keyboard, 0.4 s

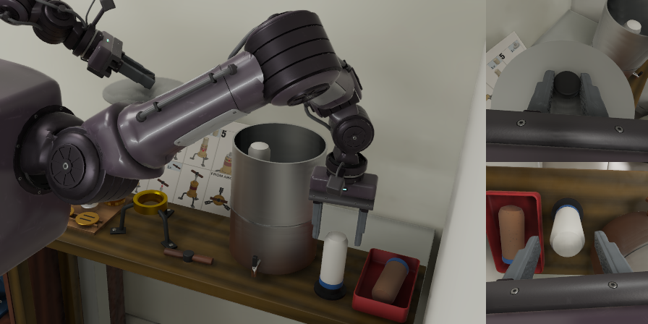R 193 623 934, 0 100 -1, -97 0 26, 64. L -177 440 1202, 82 56 11, 14 0 -99, 29. Base. Camera 751, 2 46 89, 100 -4 0

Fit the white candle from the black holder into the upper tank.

R> f29 L> x29
